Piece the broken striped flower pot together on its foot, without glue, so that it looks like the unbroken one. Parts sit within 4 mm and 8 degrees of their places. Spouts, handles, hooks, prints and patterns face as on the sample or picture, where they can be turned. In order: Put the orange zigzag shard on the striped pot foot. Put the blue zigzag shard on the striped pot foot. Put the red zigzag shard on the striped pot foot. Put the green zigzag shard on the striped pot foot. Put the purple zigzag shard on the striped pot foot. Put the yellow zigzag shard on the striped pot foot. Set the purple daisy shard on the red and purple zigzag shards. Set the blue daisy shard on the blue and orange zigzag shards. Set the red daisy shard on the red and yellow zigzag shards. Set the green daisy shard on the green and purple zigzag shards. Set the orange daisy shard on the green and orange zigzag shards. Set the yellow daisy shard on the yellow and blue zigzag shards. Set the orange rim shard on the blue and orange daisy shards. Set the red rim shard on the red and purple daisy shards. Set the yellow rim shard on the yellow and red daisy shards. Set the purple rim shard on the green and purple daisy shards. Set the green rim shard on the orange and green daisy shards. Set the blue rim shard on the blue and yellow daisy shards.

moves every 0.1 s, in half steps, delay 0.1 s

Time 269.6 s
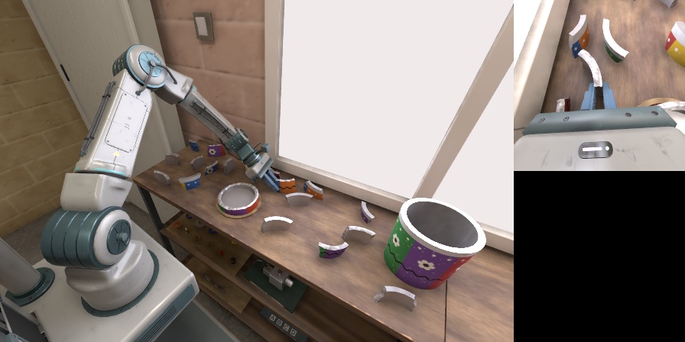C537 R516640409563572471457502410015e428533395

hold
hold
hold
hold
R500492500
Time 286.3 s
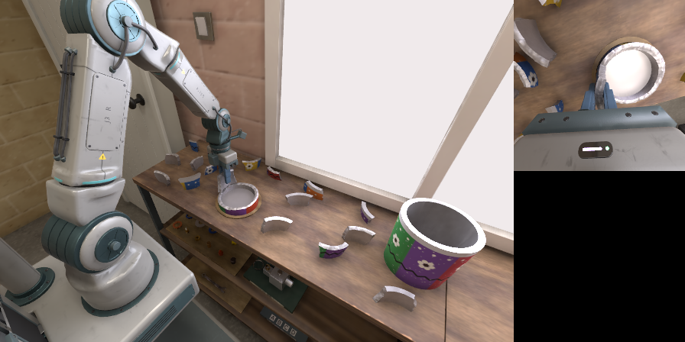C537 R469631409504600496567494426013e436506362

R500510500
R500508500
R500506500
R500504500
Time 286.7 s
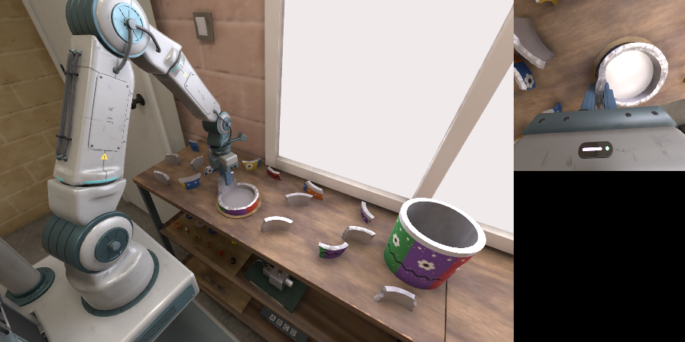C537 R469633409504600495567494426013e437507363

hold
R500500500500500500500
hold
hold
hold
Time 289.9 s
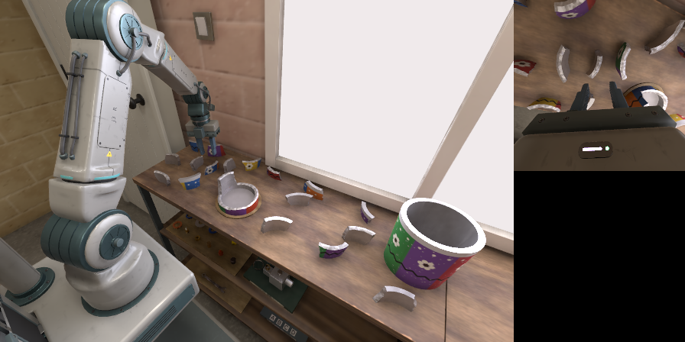C537 R446620443507600496600493493038e431514376

R430516607496432501500
R430516607496432501500
R433516604498436499500
R438514596498440499500
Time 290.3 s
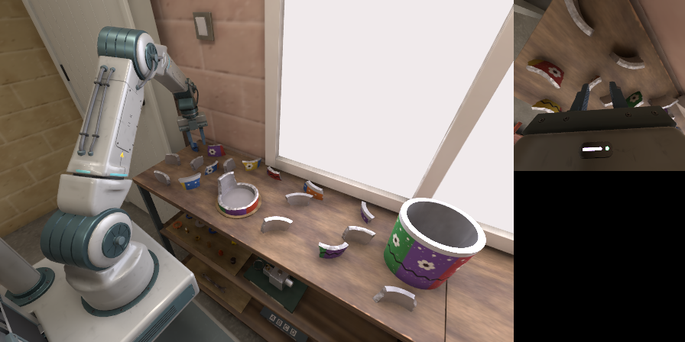C537 R431623466508600497590494542038e428528391

R446512581498448501500
R458512566498458501500
R473512543500470500500
R486514525500484500500
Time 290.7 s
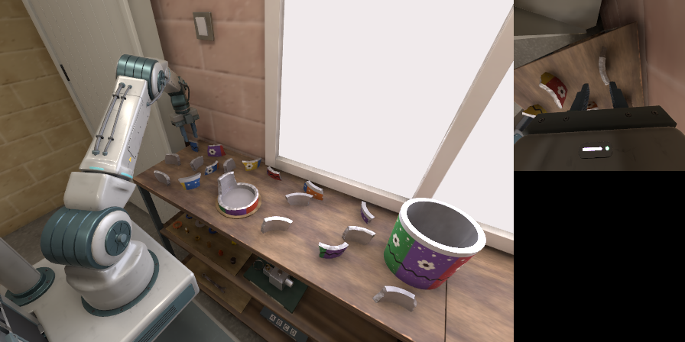C537 R420626482510599497570495571038e424542401

R494512510
hold
R500500500502500499500
hold
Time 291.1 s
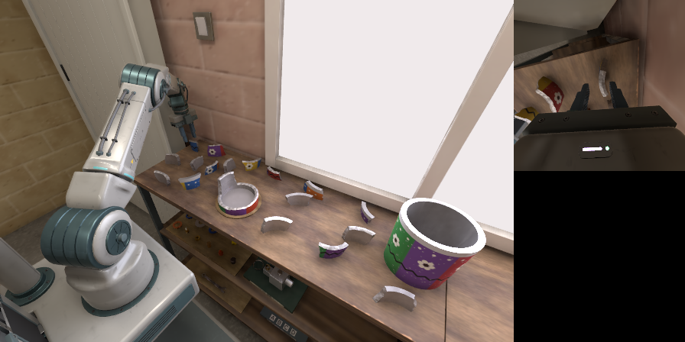C537 R419628484510600498567495574038e424544402

hold
R502504501
R505510503500498500500
R507524504
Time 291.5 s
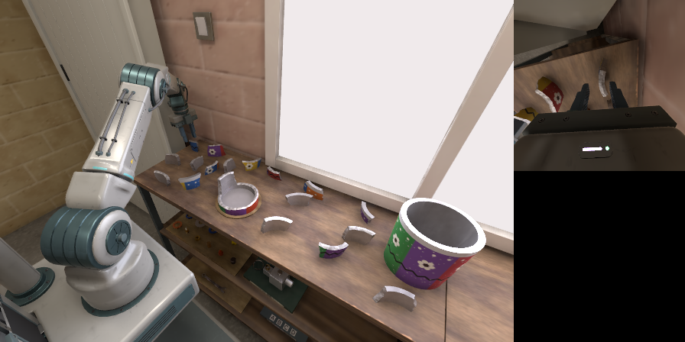C537 R420628485510599498566495575038e424544403

R507538504
R507546504
R505542503502500499500
R504534499
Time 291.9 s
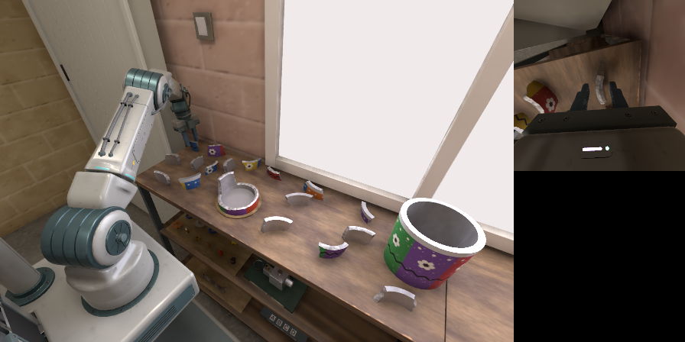C537 R421636486510599498566495575038e424549405

R502522499
R502514499
hold
hold
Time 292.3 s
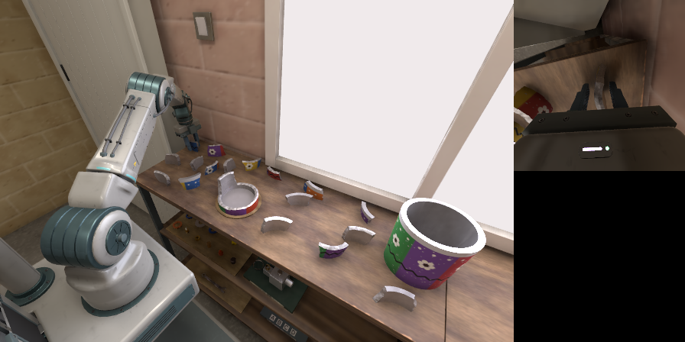C537 R421641486510599499566494575038e425550405

R500498500500500500462
R500500500
hold
hold
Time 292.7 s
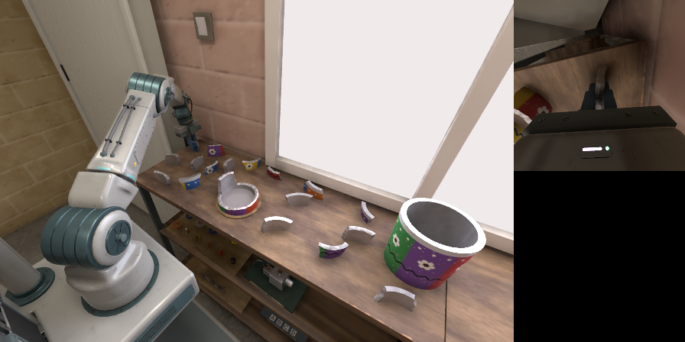C537 R421641486510599499566494575013e425550405

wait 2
R499498498
R501488498
R501478496500504500500
R505464480501514502500
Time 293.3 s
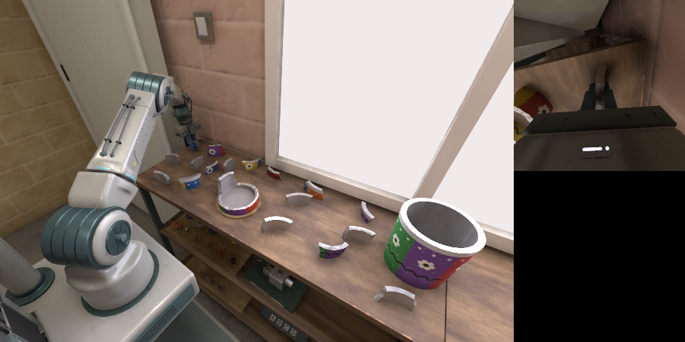C537 R421639485510599499567494574013e425548405

R508456460502528501500
R516448437504544501500
R521448417504560501500
R530448407502572501500
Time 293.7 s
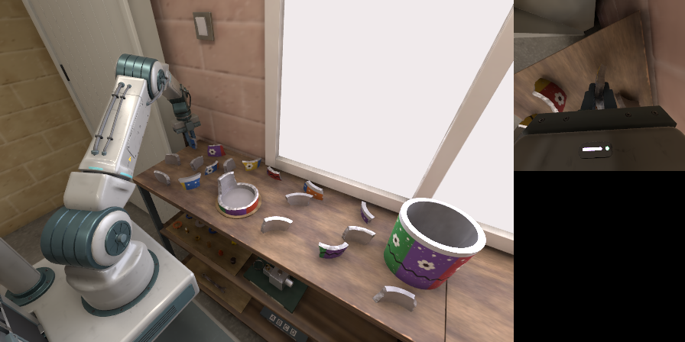C537 R424630476509600499582493556013e426538399

R538452404502578501500
R550460411502580501500
R559468419502580501500
R569476429502580501500
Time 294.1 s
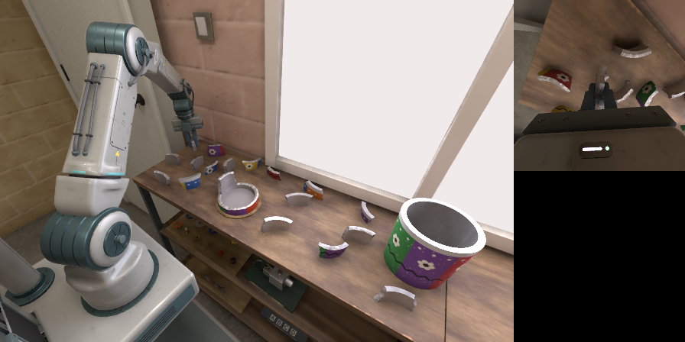C537 R434621454506600498600494495013e427517380

R575480435502582499500
R581482442500582500500
R584486445500580500500
R585492447500580500500
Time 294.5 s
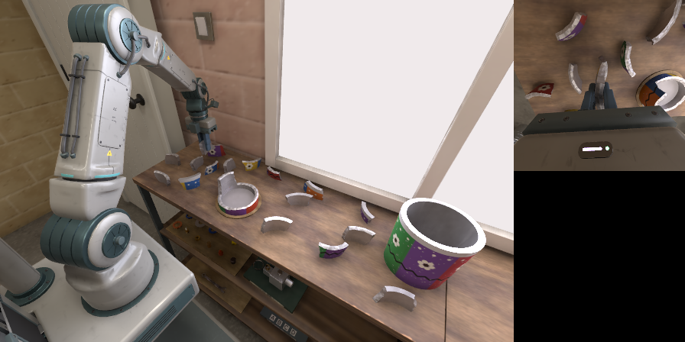C537 R451617441504600496579495439013e430511372

R584498445500580500500
R584508445500580500500
R584518445499580498500
R581526446499578498500
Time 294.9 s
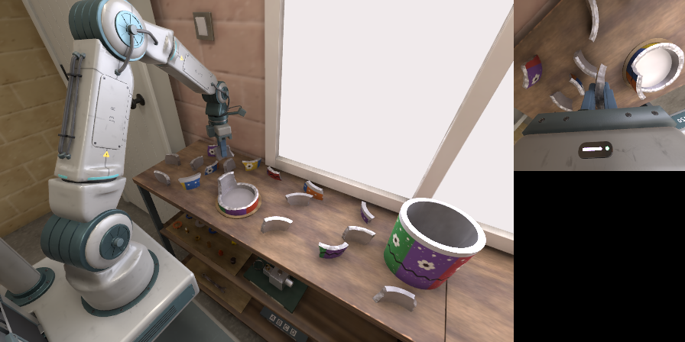C537 R469619430501600495532495405013e434510370

R574532446498572499500
R563534451498562499500
R548532457498550499500
R531526469499532498500
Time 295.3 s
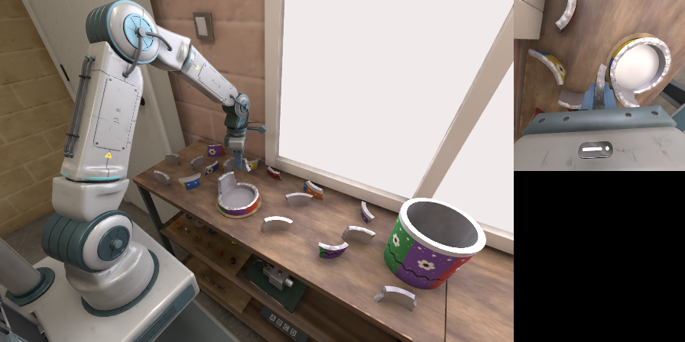C537 R483626419499600494485494401013e439512371

R515520479499516498500
R506512490
hold
R499500498500500500500
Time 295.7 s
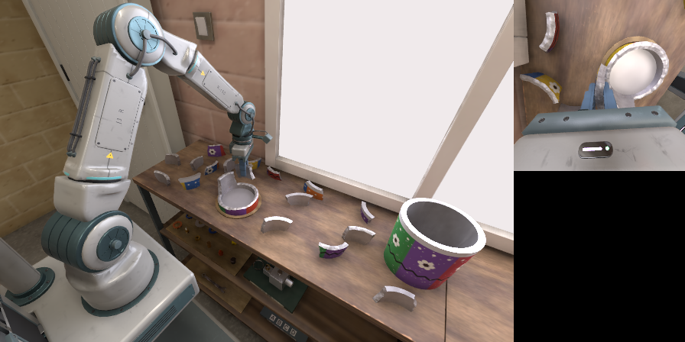C537 R485629417499600494478494403013e440513372

hold
hold
R499500498
R498500494
R497500490
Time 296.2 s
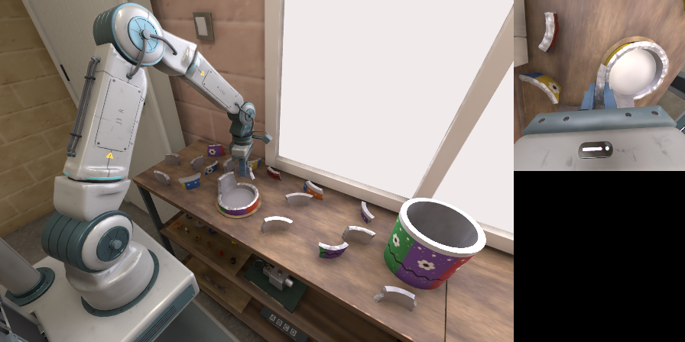C537 R485629416499600494478494403013e439513372

R497502490
R497502490
R497504490
R499504490
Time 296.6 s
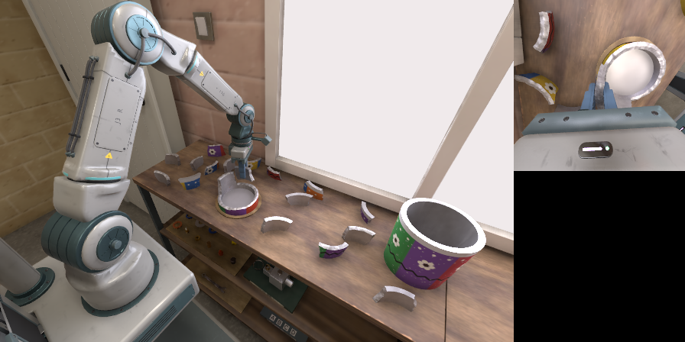C537 R484629414499600494478494403013e439512371

R500504492
R498506494
R496508495
R499510496
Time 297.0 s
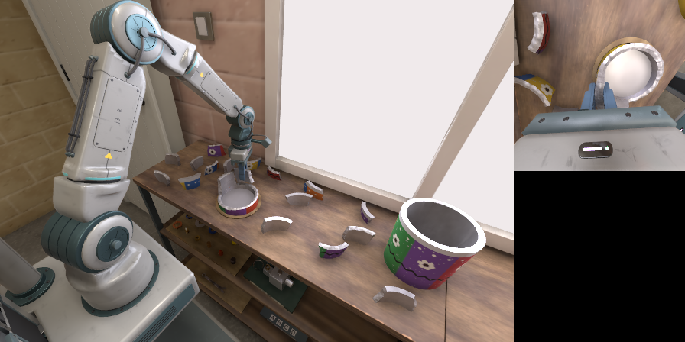C537 R484630413499600494478494403013e439512371

R499508498
R499508498
R499510498
R499508498
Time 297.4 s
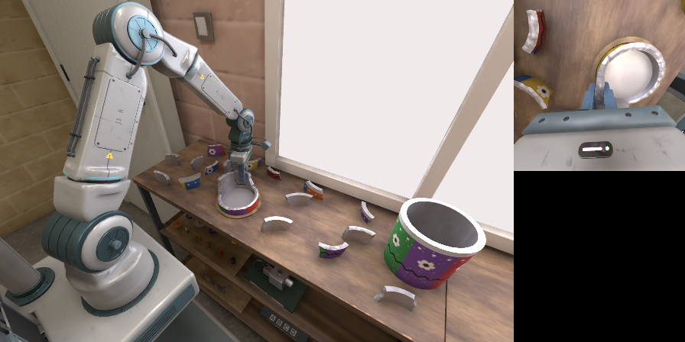C537 R484633412499600494478494403013e440513371

R500506500502500499500
R500500500500500500500
hold
hold
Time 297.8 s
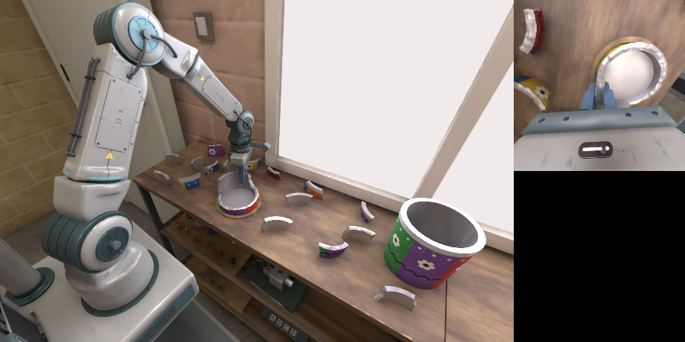C537 R484633412499600494478494403013e440513372

hold
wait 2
R500500500502500499525
hold
hold
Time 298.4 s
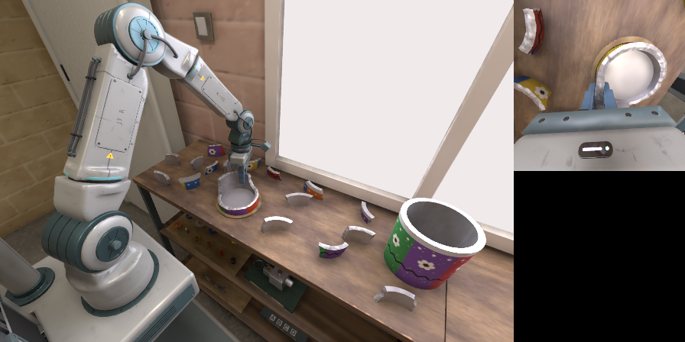C537 R484633412499600494478494403035e440513371

hold
hold
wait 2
R500498500
R500496500
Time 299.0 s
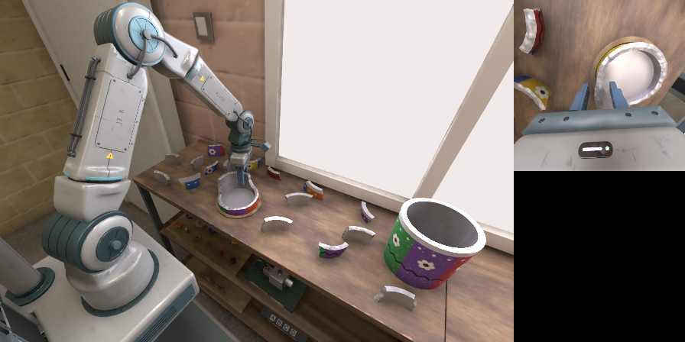C537 R484633412499600494478494403038e440513371

R500488500
R501478502
R501462504
R503448503
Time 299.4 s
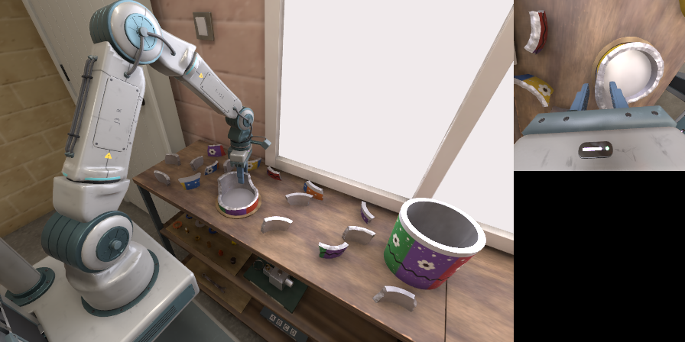C537 R484629412499600494478494403038e439511369

R507440504502504499500
R515446508502508501500
R529464515507516502500
R546486523513524501500
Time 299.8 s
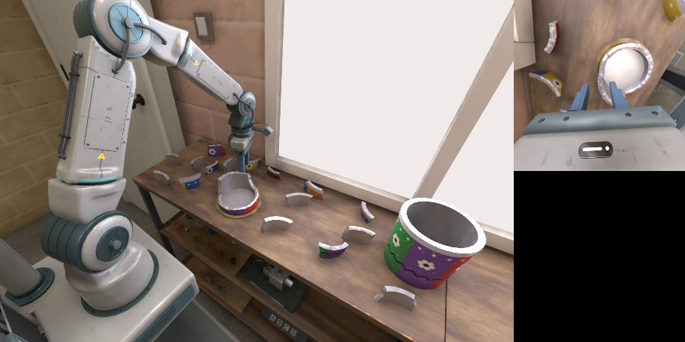C537 R487618414498600497472497404038e438508365

R562504530517534501500
R575518539522540504500
R585530543523544508500
R582536540523544508500
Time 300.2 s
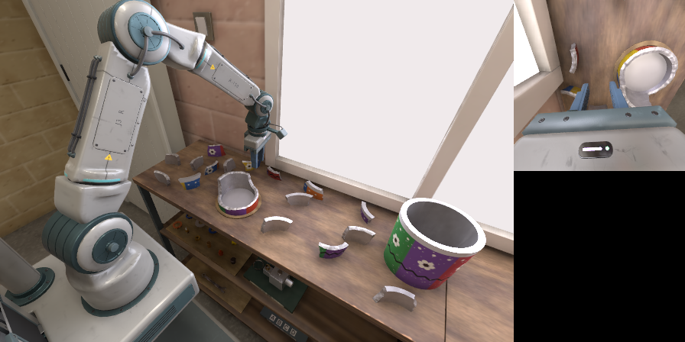C537 R502621422496599512447508416038e447514369

R563542532518534505500
R539544522512522505500
R518538514507512502500
R510526507
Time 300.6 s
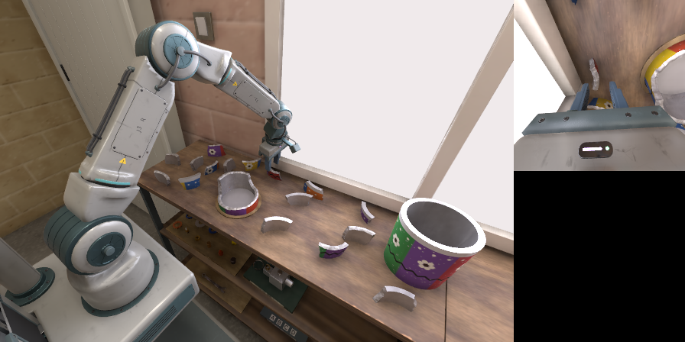C537 R511629427495598522432513428038e455520372

R501512504502502499500
hold
hold
R500500500
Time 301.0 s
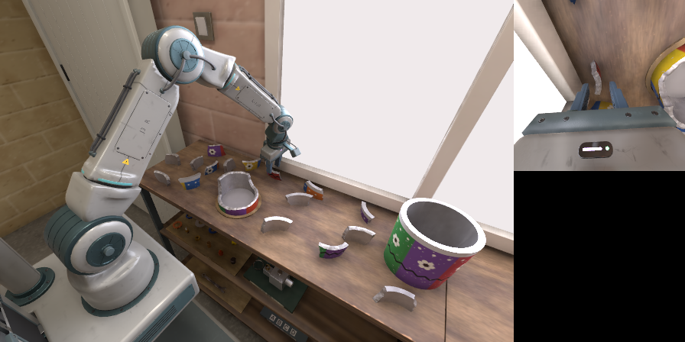C537 R512631427496597523431514429038e457522373

R501506502500498500500
R501512504
R502522506500498500500
R502530506
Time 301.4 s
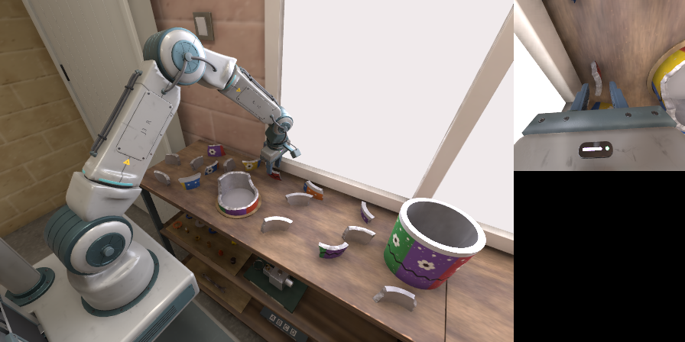C537 R512633428496597523432514428038e458523374

R500532506499498498500
R500530506
R497522505
R501514504
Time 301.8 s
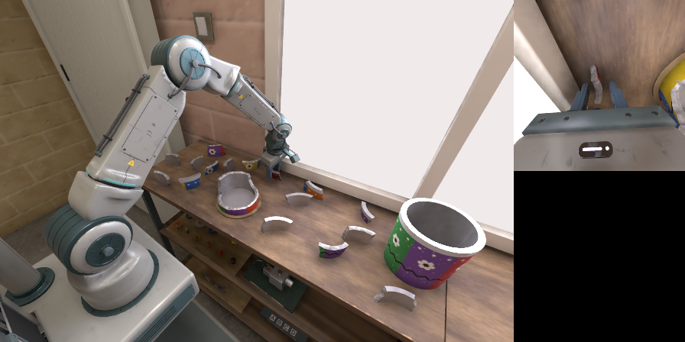C537 R512640430496597523433514428038e460527376

R501506502
hold
hold
hold
R500500500500500500462
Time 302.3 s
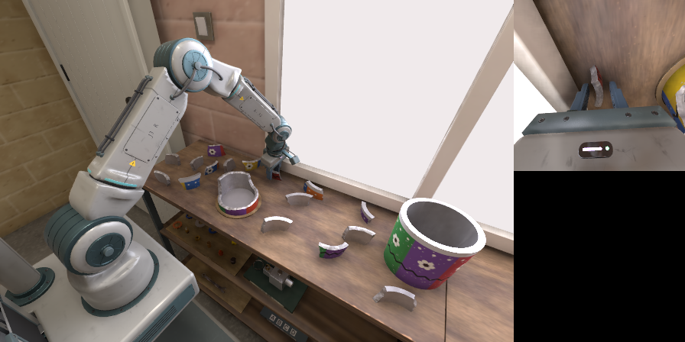C537 R512641430496597523433514428038e460527377

hold
hold
hold
R500498500
R500496500
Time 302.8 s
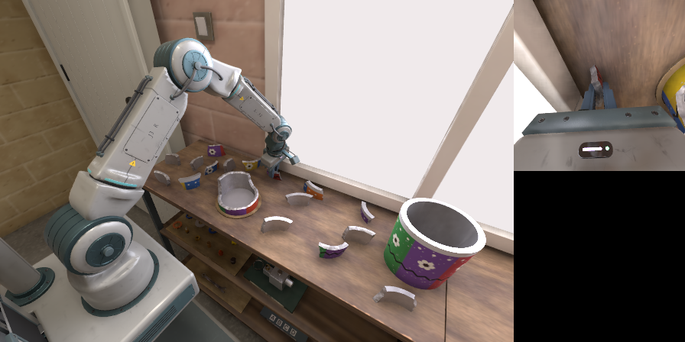C537 R512641430496597523433514428013e460527377

R500488500
R501480498500498500500
R503474487499490498500
R505474474497480497500
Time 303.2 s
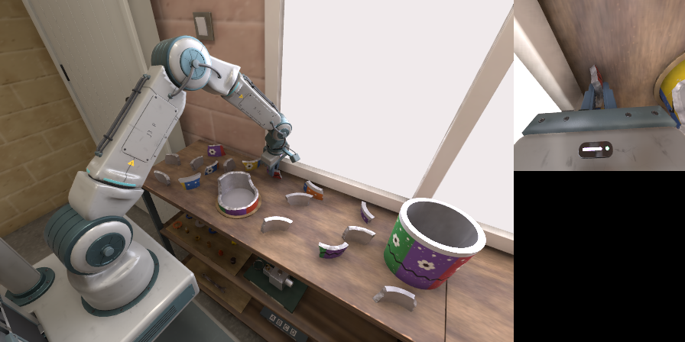C537 R512637429496597522435515426013e459525375

R506476455495468497500
R508478440495456495500
R506472424494442493500
R499462413492432494500
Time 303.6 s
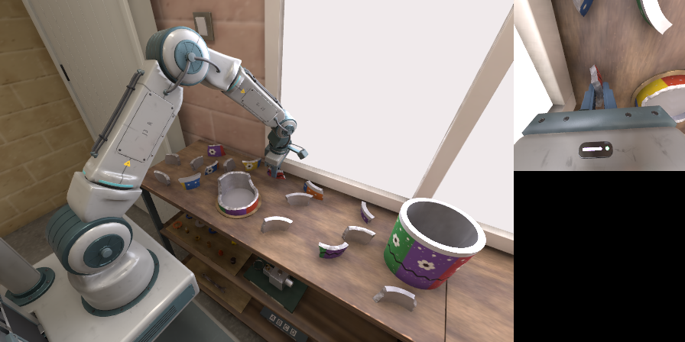C537 R514632417494598517462513409013e460520368

R487448410491426496500
R477440411491424498500
R468444414494424500500
R459456418494424500500
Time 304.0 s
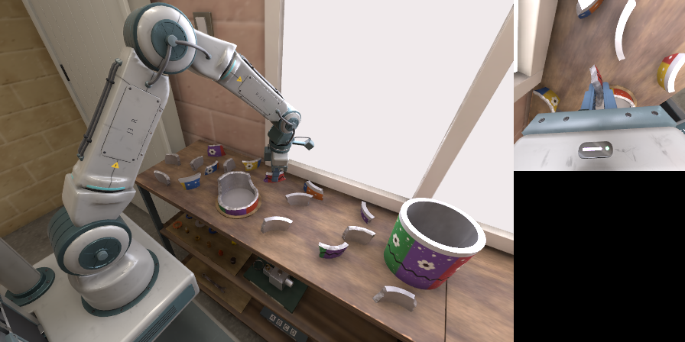C537 R510621398490599507516508402013e457510355

R450484425492426502500
R444512433493430504500
R446532447495442505500
R454538463497456505500
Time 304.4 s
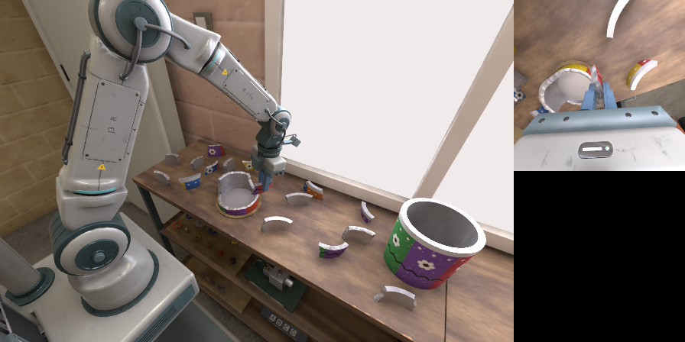C537 R499622384487599497561505421013e452505348

R468532482499472504500
R480524495499486502500
hold
R496504501500500500500
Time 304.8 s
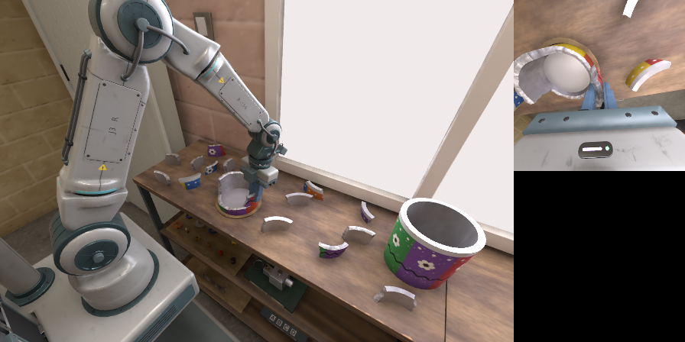C537 R494627381486599494571506430013e453506349

hold
hold
hold
R497500503
R493502504
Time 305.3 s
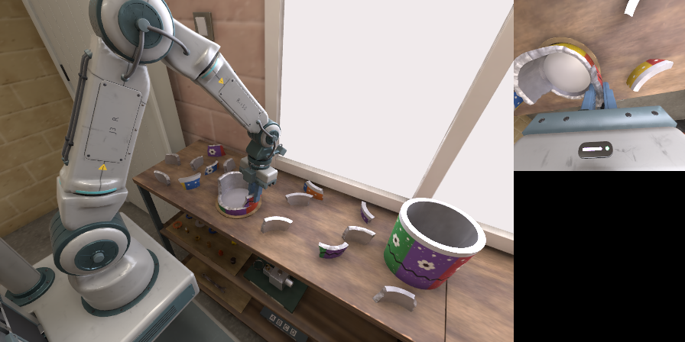C537 R494627381486599494571506430013e453506349

R491504507
R493504506
R493504506500502500500
R493506506
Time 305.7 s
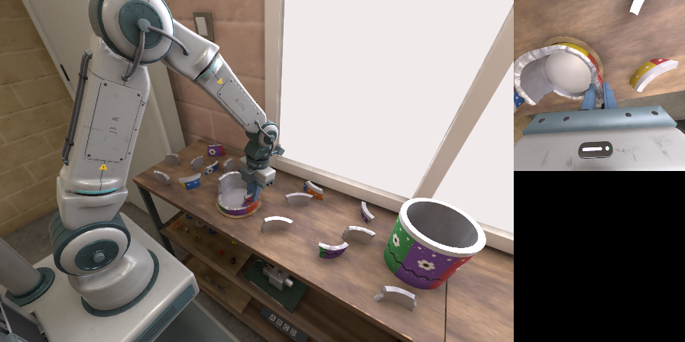C537 R492628383486599494571506429013e453506350

R493508506
R495508505
R497508503
R497510503
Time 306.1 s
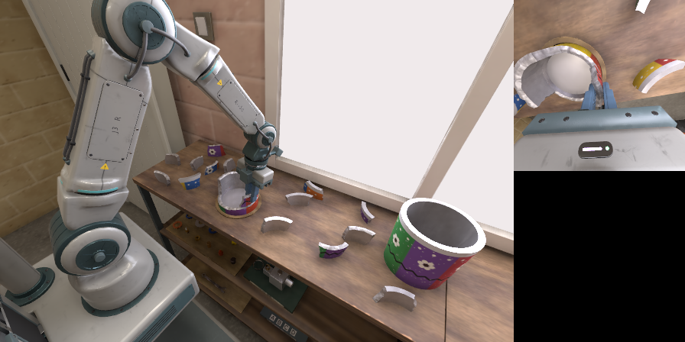C537 R491630384486599494570506429013e453507351

R498510501
R500510500
R500508500
R500506500
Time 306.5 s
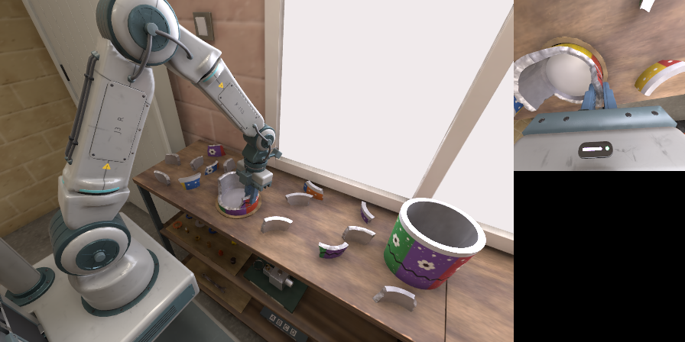C537 R491632384486599494570506429013e454508352

hold
R500500500
hold
hold
hold
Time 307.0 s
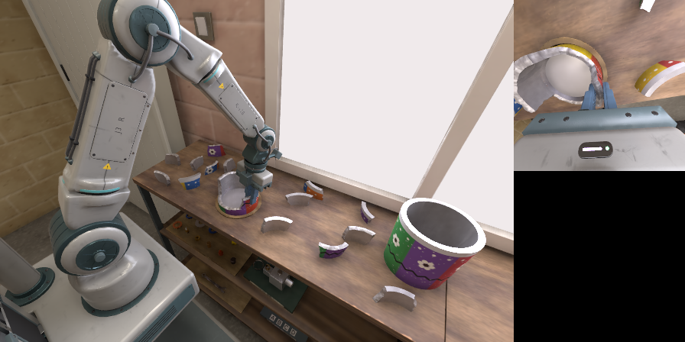C537 R491632384486599495570506429013e454508352

hold
hold
R500500500500500500525
hold
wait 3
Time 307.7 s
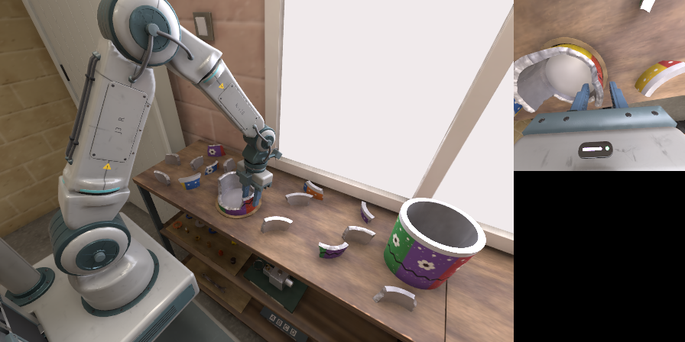C537 R491632384486599495570506429038e454508352

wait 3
R500496500
R501488502
R502478501
R508460500
R516444498499504498500
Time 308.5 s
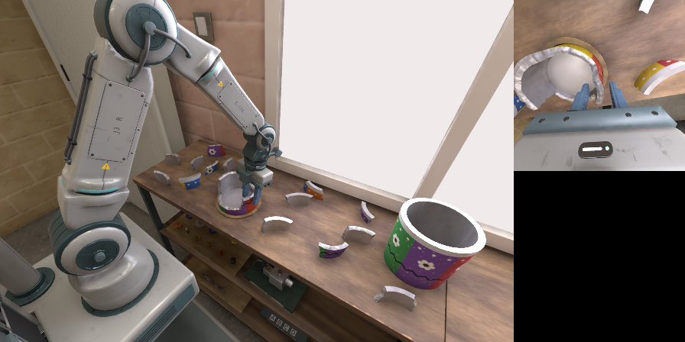C537 R491629384486599495570506429038e452506350

R533438491499514496500
R553440481499522496500
R580458467496534495500
R600482458496544493500
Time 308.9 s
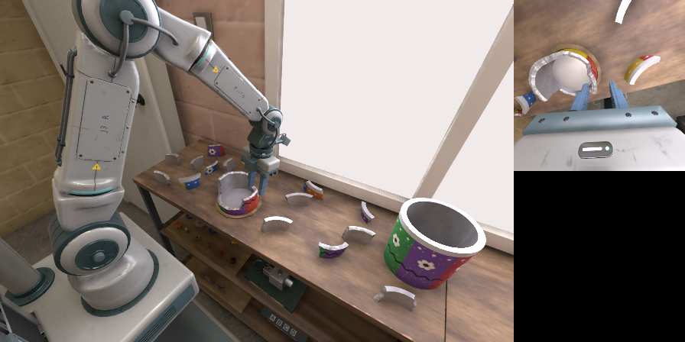C537 R500616381488599495561504421038e450504346

R612504454497548490500
R616516453499550488500
R618522453499552488500
R617526451499552490500
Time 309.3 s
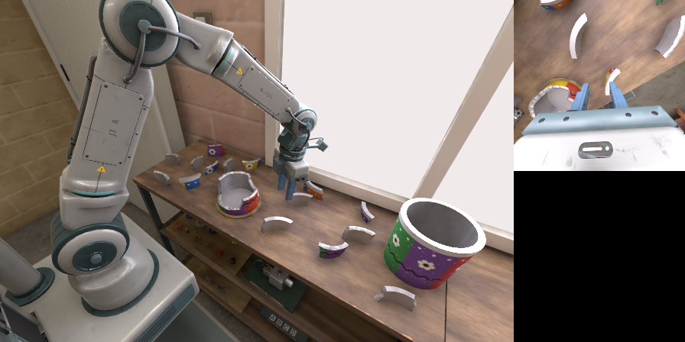C537 R523617372494600497529499404038e461510348

R617526451499552490500
R615524451501550489500
R610522455502548491500
R605520458504546491500
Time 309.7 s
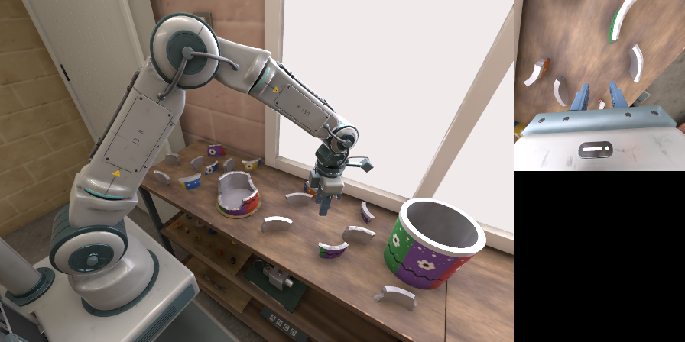C537 R548622361499600499492499400038e476520349

R588516465502540491500
R569514472502530493500
R545514483503520495500
R526514489501512498500
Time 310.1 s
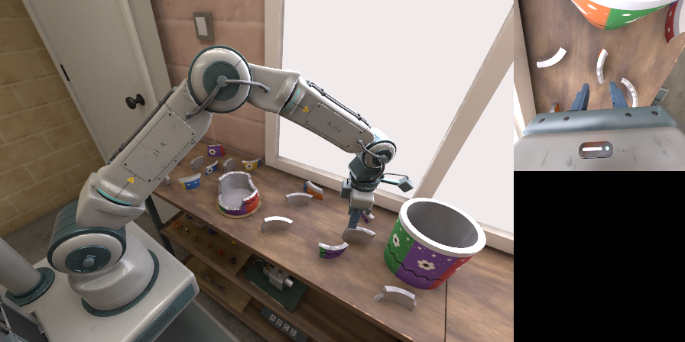C537 R565625354504600500466501406038e485529348

R511508495
hold
hold
hold
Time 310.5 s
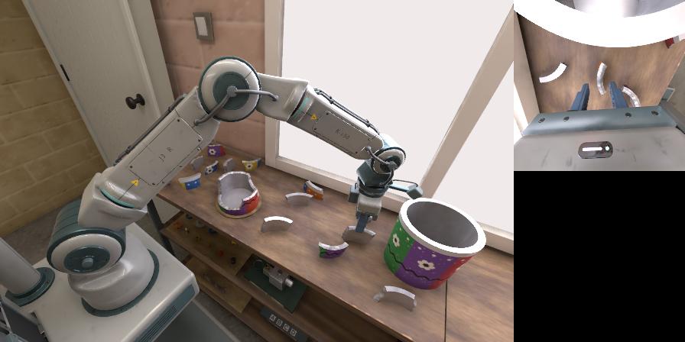C537 R568627353504600500463502407038e486530348

hold
R500506500
R503516497
R503532497
R503542497499500498500
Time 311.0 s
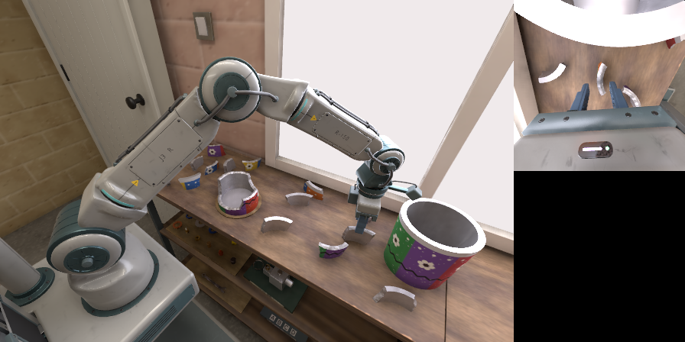C537 R568628353504600500463502407038e487531348

R503546497
R502540499
R502530499
R502518499
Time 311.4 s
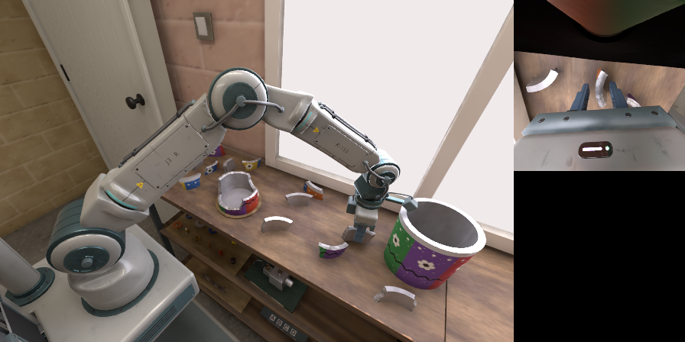C537 R569638353505600500463502407038e490536349

R500508500
hold
hold
hold
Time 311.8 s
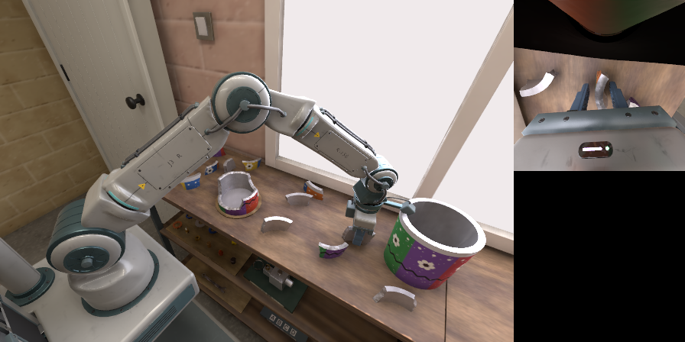C537 R569640353505600500463502407038e490536349

R500500500500500500462
hold
hold
hold
